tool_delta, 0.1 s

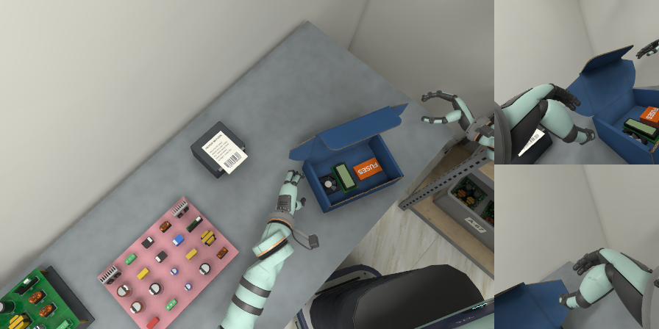R 466 892 474, -92 35 17, 17 -2 98, 48, tips 13 9 104, 18 69 105, 4 69 106. L 134 932 266, 47 76 44, 14 42 -90, 48, tips 12 -9 105, 18 -69 106, 4 -69 105. Base. Camera 1096, 0 94 33, 100 0 0

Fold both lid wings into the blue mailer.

R497502500501501502501t500500500m500501500 L495484494510512479501t500500500i500500500 B500500500
